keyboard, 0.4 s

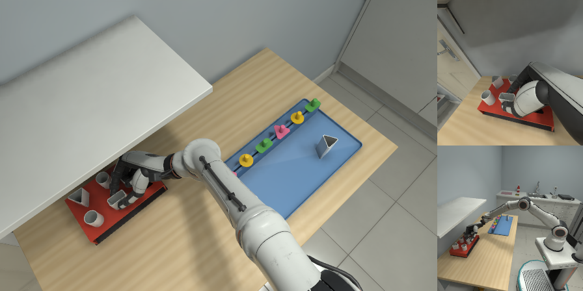R -294 749 227, -57 64 -52, -66 3 75, 10, tips 22 42 178, 22 85 179, 9 63 97, -14 59 86, -31 57 78. Base. Camera 839, -2 89 46, 100 2 0

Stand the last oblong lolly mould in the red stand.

> d23 r42 w6 e2 z10 thumb 0 -8 -1 index -1 10 -1 middle 0 0 2 ring 0 0 2 little -1 0 1
